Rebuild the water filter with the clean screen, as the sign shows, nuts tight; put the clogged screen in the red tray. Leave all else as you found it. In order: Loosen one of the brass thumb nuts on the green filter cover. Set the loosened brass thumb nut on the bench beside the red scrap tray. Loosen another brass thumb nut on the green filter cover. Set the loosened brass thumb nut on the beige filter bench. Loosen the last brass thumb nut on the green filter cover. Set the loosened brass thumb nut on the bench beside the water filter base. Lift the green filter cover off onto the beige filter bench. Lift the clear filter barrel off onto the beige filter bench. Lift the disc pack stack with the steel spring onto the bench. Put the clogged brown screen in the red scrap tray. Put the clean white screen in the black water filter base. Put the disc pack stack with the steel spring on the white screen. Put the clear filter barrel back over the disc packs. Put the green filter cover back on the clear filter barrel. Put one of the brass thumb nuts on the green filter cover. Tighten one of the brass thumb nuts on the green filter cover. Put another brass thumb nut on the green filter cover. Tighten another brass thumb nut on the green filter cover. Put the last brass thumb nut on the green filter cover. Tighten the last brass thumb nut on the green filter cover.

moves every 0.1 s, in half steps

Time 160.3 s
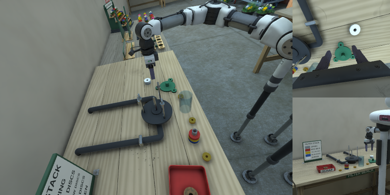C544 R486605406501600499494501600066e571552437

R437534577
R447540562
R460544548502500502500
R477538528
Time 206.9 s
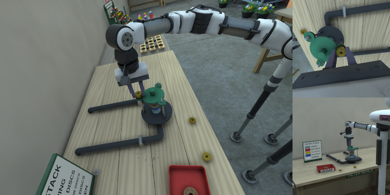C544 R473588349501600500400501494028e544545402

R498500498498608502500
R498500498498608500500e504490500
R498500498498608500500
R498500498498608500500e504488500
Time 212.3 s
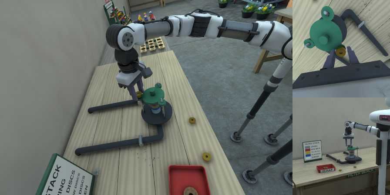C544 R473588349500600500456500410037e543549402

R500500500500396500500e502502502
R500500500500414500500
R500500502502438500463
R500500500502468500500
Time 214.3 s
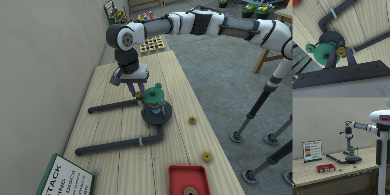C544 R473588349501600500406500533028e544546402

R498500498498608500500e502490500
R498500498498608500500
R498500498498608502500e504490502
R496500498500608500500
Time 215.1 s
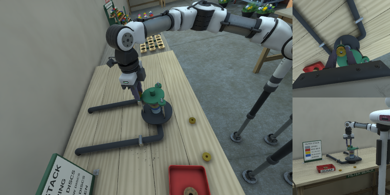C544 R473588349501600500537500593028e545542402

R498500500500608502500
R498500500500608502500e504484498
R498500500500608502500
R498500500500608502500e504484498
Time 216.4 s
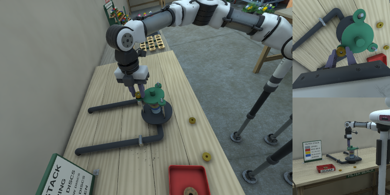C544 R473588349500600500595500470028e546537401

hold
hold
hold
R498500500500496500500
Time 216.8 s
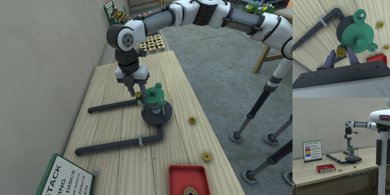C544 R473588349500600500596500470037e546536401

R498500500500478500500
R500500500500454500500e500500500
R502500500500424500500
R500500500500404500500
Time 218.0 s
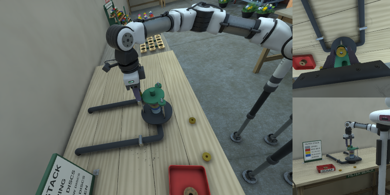C544 R473588349500600500484500599037e544543402

R500500500502392500500e498508500
R500500500502392500500
R500500500500392500500e498508500
R500500500500392500500
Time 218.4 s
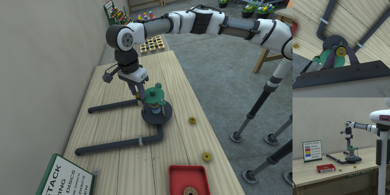C544 R473588349500600500418501557037e544546402

R500500500502392500500e500504500
R500500500502392500500
R500500500500392500500
R500500500500392500500e498508500
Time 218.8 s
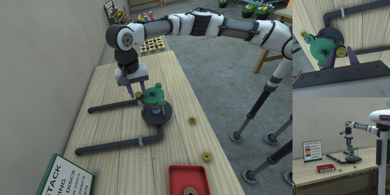C544 R473588349501600500402501480037e543548402

R498500500500392502500
R500500500502392502500e498504500
R500500500502392500500
R500500500502392500500e500502500
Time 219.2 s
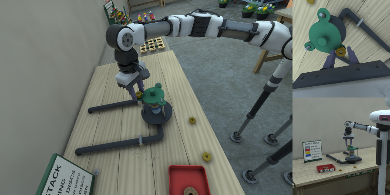C544 R473588349500600500447500415037e543549402

R500500500500392500500
R500500502500396500500
R500500500500416500500e498506500
R500500500500438500500
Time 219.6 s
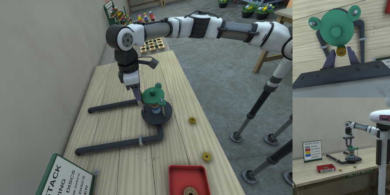C544 R473588349500600500513500401037e543551402

R500500500500466500500
hold
hold
R500500500500500500463
hold
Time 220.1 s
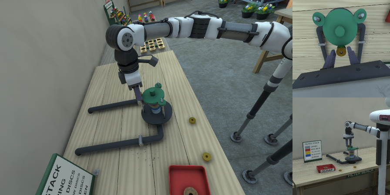C544 R473588349500600500523500403037e542551402

hold
hold
hold
hold
R500500500500504500500
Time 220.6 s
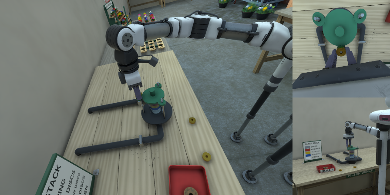C544 R473588349500600500522500403028e542551402

R500500500500524500500
R500500500500546500500e502492500
R500500500500574500500
R500500500500596500500e502492500
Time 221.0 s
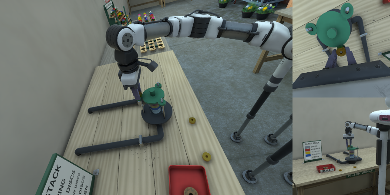C544 R473588349500600500480500402028e543550402

R500500500500606500500
R500500500498608500500e500494500
R500500498498608500500
R500500498498608500500e502490500
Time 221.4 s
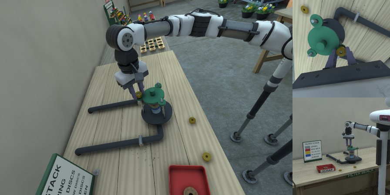C544 R473588349500600500416501446028e543549402

R500500498498608500500
R500500498498608500500
R498500498498608500500e502492500
R498500498498608500500
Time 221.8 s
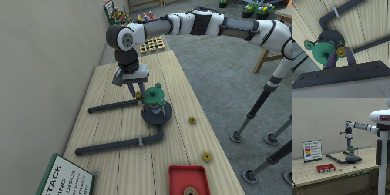C544 R473588349501600500403501523028e543547402

R498500498498608502500e504488502
R498500498498608502500
R496500498498608500500
R496500498498608500500e502488498
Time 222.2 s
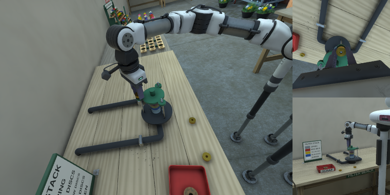C544 R473589349501600500449500586028e544546402

R496500498498608502500
R496500498498608502500
R496500500498608502500e504488500
R496500500498608502500
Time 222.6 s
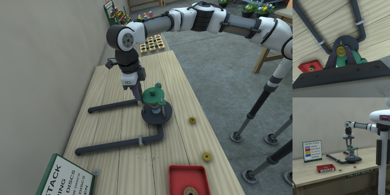C544 R473589349500600500527500596028e545543402

R496500500500610502500e504486498
R496500500498610502500
R496500500498608502500e504484498
R496500502500608500500
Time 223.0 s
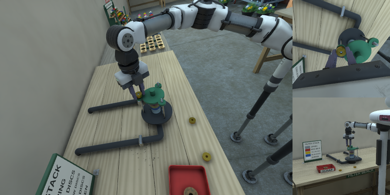C544 R473589349500600500588500547028e545540402

R498500502500608500500e506484499
R498500502500604502500
R498500502500586502500
R498500502500562500500e504490498
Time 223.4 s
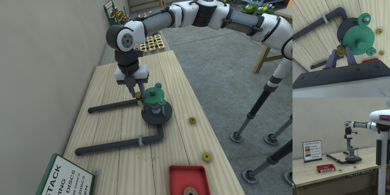C544 R473589349500600500598500480028e546538401

R498500502500534500500
hold
hold
R500500502500500502510
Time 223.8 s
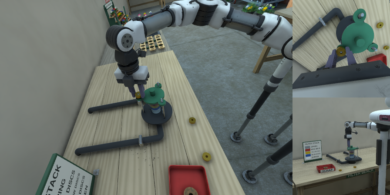C544 R473589349500600500595500470028e546537401

R500500502500500502509
hold
hold
hold
hold
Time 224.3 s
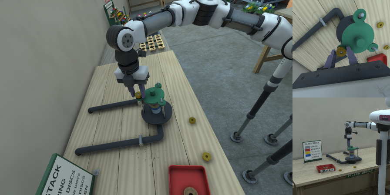C544 R473589349500600500595500470037e546537401

R500500500500496500500
R500500498500476500500
R500500498500452500500
R500500500500426500500e498508502
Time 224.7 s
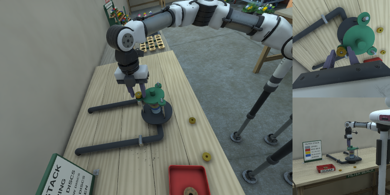C544 R473588349500600500599500487037e546538401

R500500502502404500500
R500500500502394500500e496510500
R500500498500392500500
R500500500500392500500
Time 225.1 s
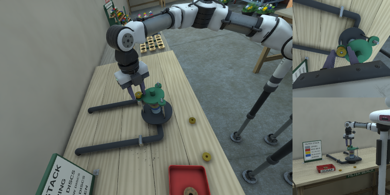C544 R473588349500600500581500559037e545540402

R500502502500392500500e496512502
R500500500502392500500
R500500500502392500500
R500500498500392500500e496510500
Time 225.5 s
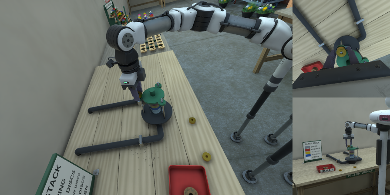C544 R473589349500600500514500599037e544544402

R498500500500392500500
R500498500502392500500e498508500
R500500500502392500500
R500500500500392500500e498508500
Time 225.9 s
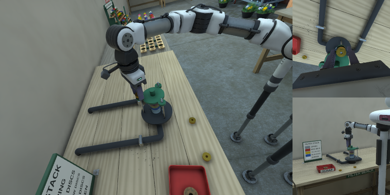C544 R473588349500600500438500579037e544546402

R500500500500392500500
R500500500500392500500e500504500
R500502500502392500500
R500500500502392502500
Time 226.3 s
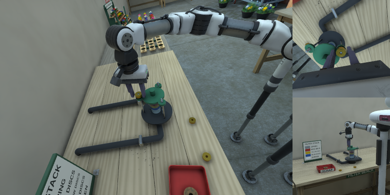C544 R473589349500600500400500510037e543547402

R500500500500392500500e500508502
R500500502500392500500
R500500500502392500500e498504498
R500500500502392500500
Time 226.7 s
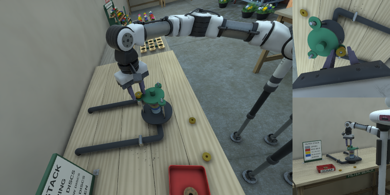C544 R473589349500600500424500435037e543549402

R500500500500392500500e500502500
R500500500500392500500
R500500500500396502500
R500500500500416500500e498504500
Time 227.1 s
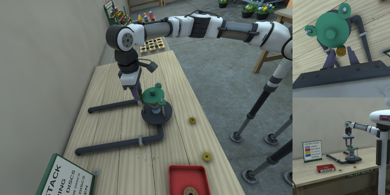C544 R473589349500600500493500400037e543551402

R500500502502440500500
R500498500500466500500
hold
hold
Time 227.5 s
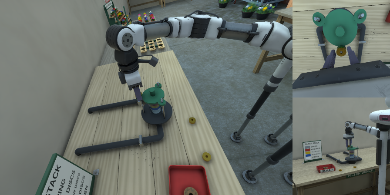C544 R473589349500600500523500403037e542551402

R500500500500500500463
hold
hold
hold
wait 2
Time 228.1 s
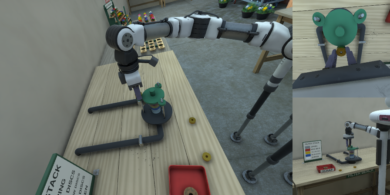C544 R473589349501600500523500403028e542551402

R500500500500504500500
R500500500500524500500
R500500500500546500500
R500500500500574500500e502492500
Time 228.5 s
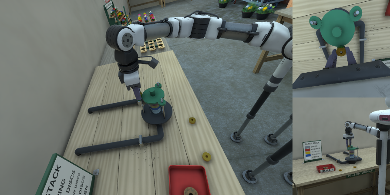C544 R473589349500600500505500400028e542551402

R500500500500596500500
R500500500500606500500e502492500
R500500500500608500500
R500500500498608500500e500492500
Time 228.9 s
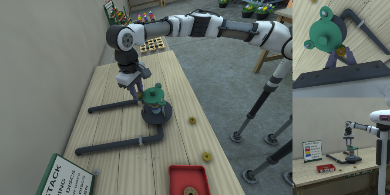C544 R473589349500600500436500424028e543549402

R500500498498608500500
R500500498498608500500e502490500
R498500498498608500500
R498500498498608500500
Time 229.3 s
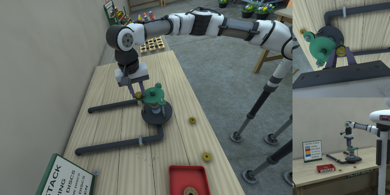C544 R473589349500600500400501493028e543548402

R498500498498608500500e502492500
R498500498498608500500
R498500498498608500500e502490500
R498502498498608500500
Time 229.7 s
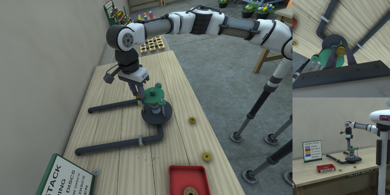C544 R473589349500600500426500567028e544546402

R496502498498608500500e504490500
R496502498498608500500
R496502500498608502500e502490500
R496502500498608502500
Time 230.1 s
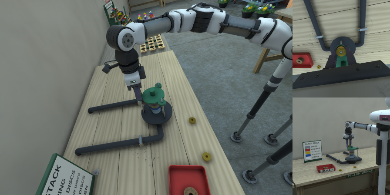C544 R473589349500600500497500600028e544544402

R496502500498610500500e504486498
R496502500498610500500
R496502500500608502500
R496502500500608502500e504488500
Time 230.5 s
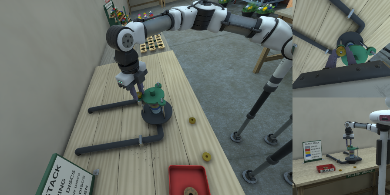C544 R473589349500600500570499571028e545541402

R498502500500608502500
R498502502500608502500e504484498
R498502502498604502500
R498502502498586502500e502486498
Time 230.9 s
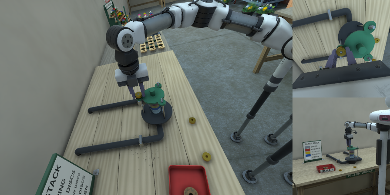C544 R473589349500600500600500500028e546539401

R498502502500562500500
R498502502500534500500
hold
hold
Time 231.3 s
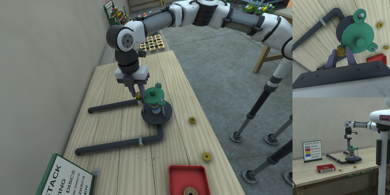C544 R473589349500600500596500470028e546537401

R500500500500500500500
hold
hold
hold
R500500500500500500510
R500500500500500500509
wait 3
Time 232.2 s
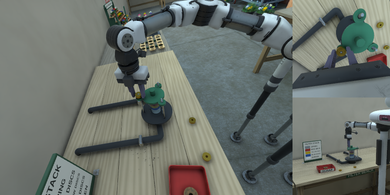C544 R473589349500600500595500470037e546537401

hold
R500500500500498500500
R500502500500480500500
R500502502500458500500
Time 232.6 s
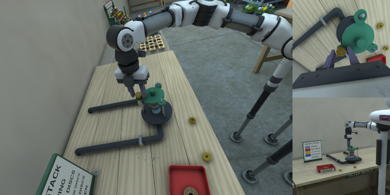C544 R473589349500600500597500476037e546538401

R500500502502432500500e498508502
R498500500502408502500
R500500498500394500500e498512502
R500500500500392500500
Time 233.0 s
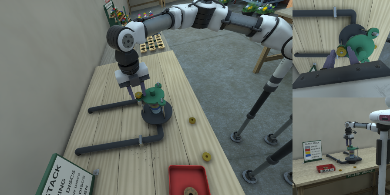C544 R473589349500600500593500538037e545540402

R500500500500392500500e496512502
R500500500502392500500
R500500500502392500500e496510500
R500500500500392500500
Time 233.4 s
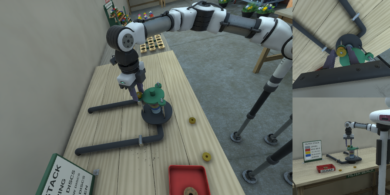C544 R473589349500600500537500593037e545543402

R500500500500392500500e500508502
R500500500500392500500
R500500500502392500500
R500500500502392500500e498508500
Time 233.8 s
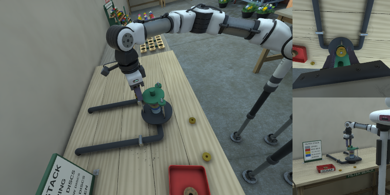C544 R473589349500600500459500591037e544546402

R500500500500392500500
R500498500500392500500e498506500
R500500500500392500500
R500500500502392502500e498506500
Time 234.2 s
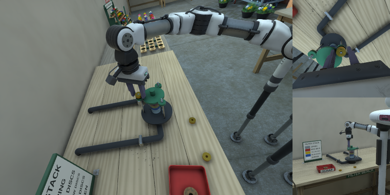C544 R473589349501600500406501533037e543547402

R500502500502392502500
R500500500502392500500e498504498
R500500500500392500500
R498500500500392500500e500502500
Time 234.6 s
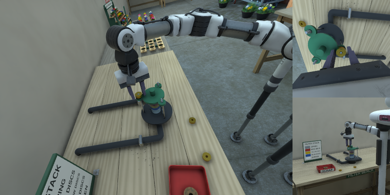C544 R473589349500600500411500455037e543549402

R500500502502392500500
R500500500502392500500
R500500500500392500500e498508500
R500500500500394500500
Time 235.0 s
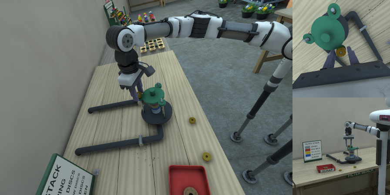C544 R473589349500600500471500404037e543550402

R500500500500412502500e500502502
R500500500500434500500
R500500502500462500500
R500500500500484500500
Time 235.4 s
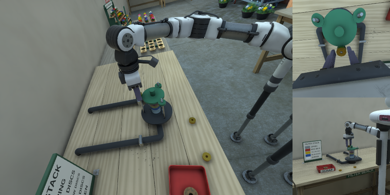C544 R473589349500600500521500402037e543551402

hold
R500500500500500500463
R500500500
hold
hold
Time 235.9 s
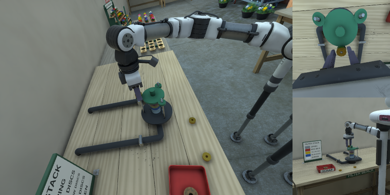C544 R473589349500600500523500403032e543551402

hold
hold
R500500500500502500500
R500500500500518500500
